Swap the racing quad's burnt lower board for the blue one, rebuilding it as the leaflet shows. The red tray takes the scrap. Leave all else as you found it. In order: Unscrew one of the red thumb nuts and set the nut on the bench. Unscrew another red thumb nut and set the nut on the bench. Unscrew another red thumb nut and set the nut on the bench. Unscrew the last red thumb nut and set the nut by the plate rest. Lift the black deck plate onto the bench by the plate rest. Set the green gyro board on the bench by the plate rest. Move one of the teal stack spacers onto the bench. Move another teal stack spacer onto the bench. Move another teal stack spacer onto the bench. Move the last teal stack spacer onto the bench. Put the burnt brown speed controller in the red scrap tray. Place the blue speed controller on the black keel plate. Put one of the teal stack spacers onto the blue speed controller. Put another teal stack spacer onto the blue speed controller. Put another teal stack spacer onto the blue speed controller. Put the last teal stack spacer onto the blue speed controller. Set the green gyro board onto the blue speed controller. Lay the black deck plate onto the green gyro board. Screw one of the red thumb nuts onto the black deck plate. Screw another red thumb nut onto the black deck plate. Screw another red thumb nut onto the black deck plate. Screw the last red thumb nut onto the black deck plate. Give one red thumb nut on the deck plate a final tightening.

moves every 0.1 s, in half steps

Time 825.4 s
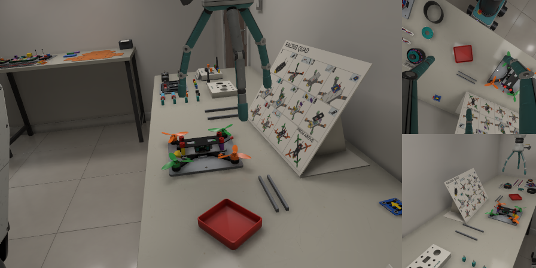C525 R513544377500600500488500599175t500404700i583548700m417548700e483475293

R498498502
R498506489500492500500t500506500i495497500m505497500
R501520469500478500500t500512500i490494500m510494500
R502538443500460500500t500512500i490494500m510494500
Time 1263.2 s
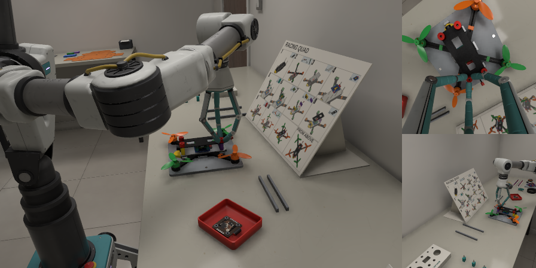C525 R510595438500600500581500558009t500490699i510506699m490505699e473536358

R498496502500572500500m517491493
R498496502500614500500
R498496502500638500500i482491493
R498496502500646500500
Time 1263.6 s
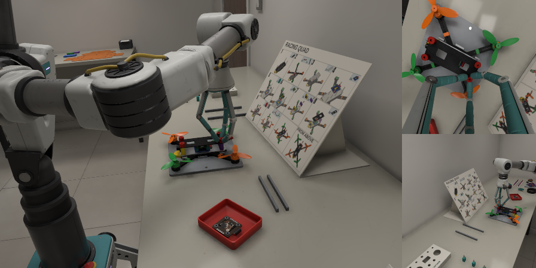C525 R510595438500600500600500498009t500490699i511504699m492507699e473536358

R498496502500648500500i481494493m515488493e498496498
R498496502500648498500
R498496502500648498500i480496493m514487493
R498498502500648500500
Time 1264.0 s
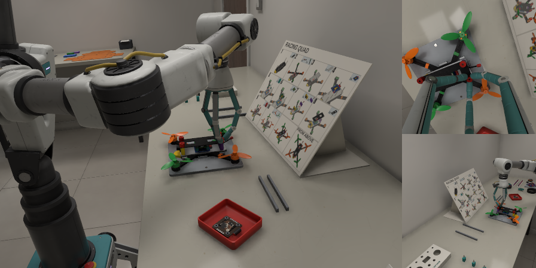C525 R510595438500600500563500422009t500490699i510504699m491506699e473535358

R498498500500648500500
R498498500500650500500
R498496500500650500500e498496498
R496498499500622500500
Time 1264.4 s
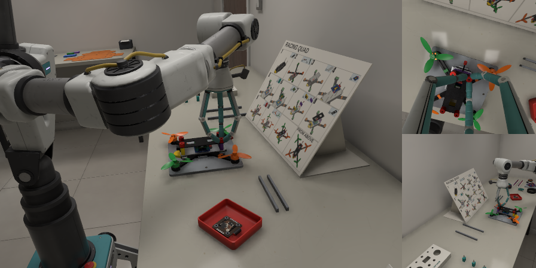C525 R510595438500600500481500402009t500490699i510504699m491506699e473535358

R496496501500576500500i480496493
hold
hold
hold
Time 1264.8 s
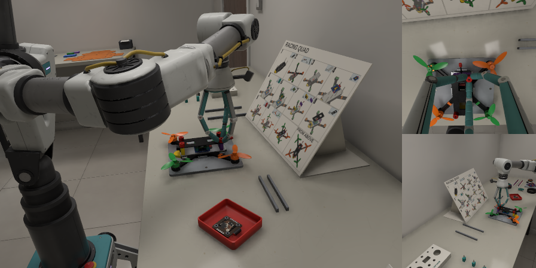C525 R510595438500600500459500409009t500489699i510504699m491506699e473535358

hold
R496498501500522500500i480497493m515488493
R496498501500546500500
R496498501500564500500
R496496501500568500500
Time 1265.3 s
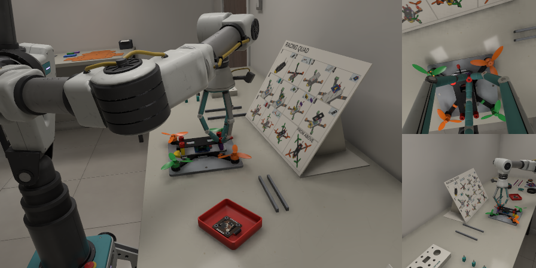C525 R510595438500600500441500420009t500489699i510505699m490506699e473535358

R496496501500570500500
R496496501500570500500i479498493
R496498501498570500500
R496498501498570500500
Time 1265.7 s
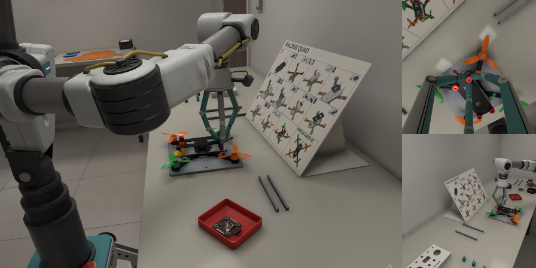C525 R510595438500600500413500450009t500489699i509505699m490505699e473535358

R496498501500570500500
R496496501500570500500e498496498
R495496503500570500500
R495496503500570500500
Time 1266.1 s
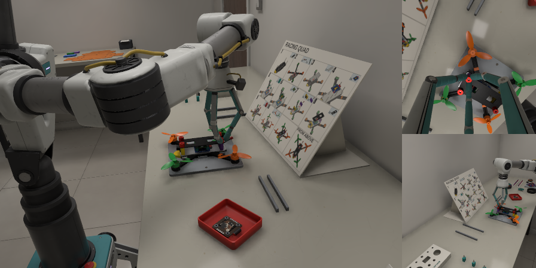C525 R510595438500600500401500490009t500490699i508505699m489506699e473534358

R497496503500572500500
R497498503500572500500
R497498503500572500500
R497496503500570500500
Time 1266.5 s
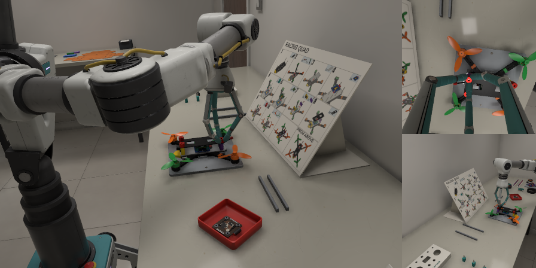C525 R510595438500600500405500531009t500490699i509505699m490506699e473534358

R497496503500570500500
R498496502500568500500
R498496502500556500500t500511496i480500493m515485492
R498496502500540500500
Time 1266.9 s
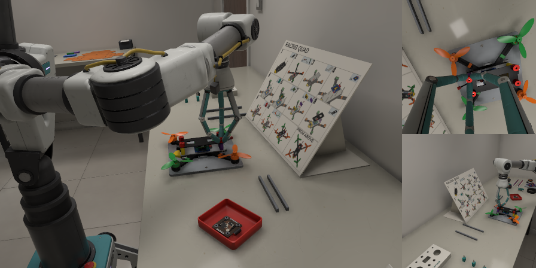C525 R510595438499600500424500565009t500490699i509504699m490508699e473534358

R497496503500530500500
R498498502500494500500
hold
hold
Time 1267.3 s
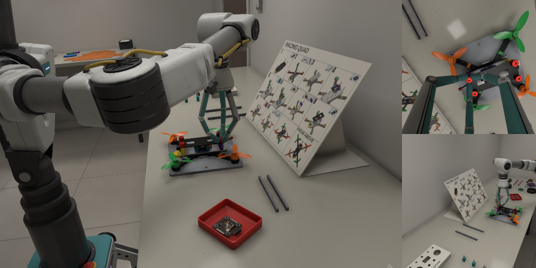C525 R510595438499600500427499568009t500490699i509505699m490507699e473534358

hold
hold
Rt500507498i487498496m511488495
Rt500502500i496500499m503497499
Rt500499500i500501500m499500500
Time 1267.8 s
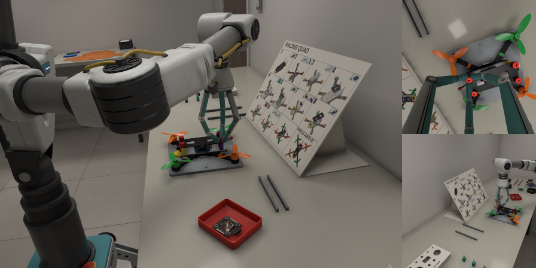C525 R510595438499600500426499567010t500490699i509505699m489507700e473535358

Rt500499500i501501500m499501500
Rt500498500i501502500m498501500
Rt500498500i502502500m498501500
Rt500495500i504503500m496501500
Rm498500500
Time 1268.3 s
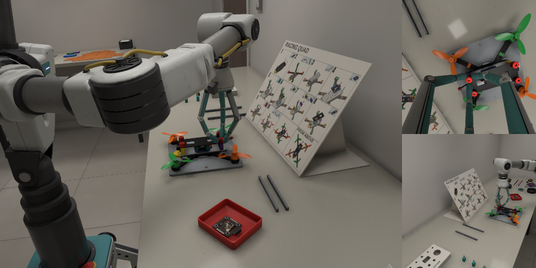C525 R510595438499600500426499567017t500486699i512507699m486509700e473535358

Rt500496500i503502500
hold
hold
hold
R496478501500484500500
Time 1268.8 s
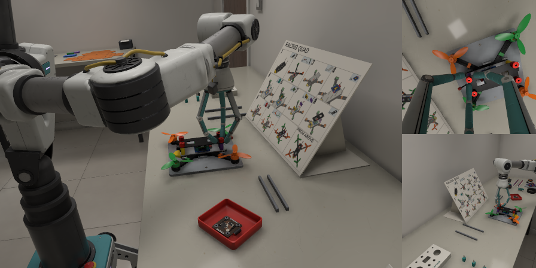C525 R510595438499600500426499567023t500482699i515509699m485509700e473535358

R494462501500462500500
R489456502500426500500
R484466500498396500500
R480476500498376500500
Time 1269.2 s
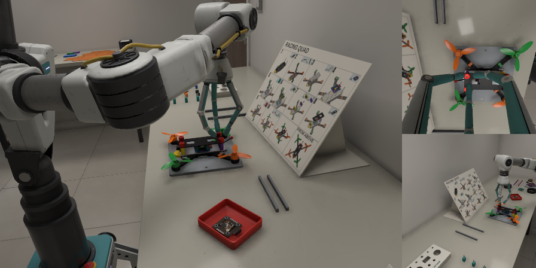C525 R508589438499600500404500528023t500482699i515509699m485509700e473532358

R476482499498368500500
R473484500500366500500
R471488500500366500500e494498489
R469492499500366500500
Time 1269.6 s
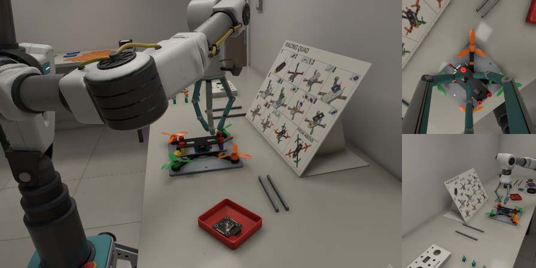C525 R504587437500600500412500452023t500482699i515509699m485509700e472532357

R470494498498366500500
R470496498498366500500
R470496498498366500500
R469498499500366500500
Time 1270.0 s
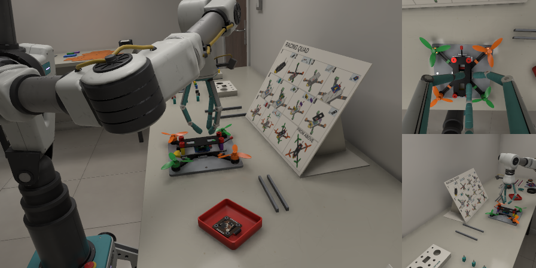C525 R499587437501600499472500404023t500482699i515509699m485509700e471533355

R470498498500366502500
R469498499500366502500e493506486
R470498498498366502500
R469496499498366500500
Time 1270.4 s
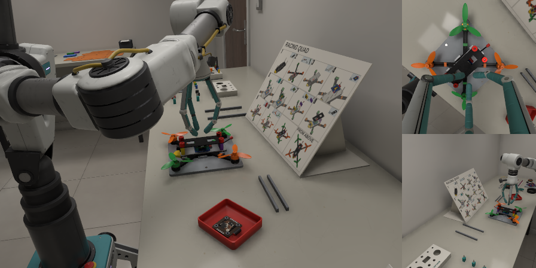C525 R494587436501600500549499413023t500482699i515509699m485509700e471534353

R470498498500366500500
R469498499500366500500e492506488
R470500498500366502500e489486485
R469498499498366502500e489482483
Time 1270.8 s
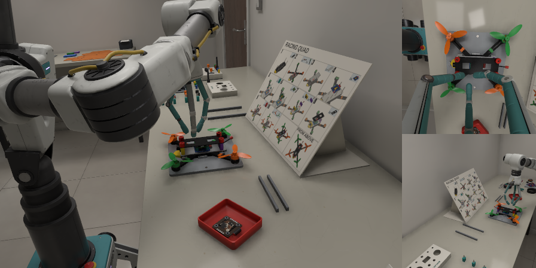C525 R490587435501600500596499474023t500482699i515509699m485509700e470534352

R469500499498366502500
R469502499498366500500
R472504498500370500500
R470510498500390500500
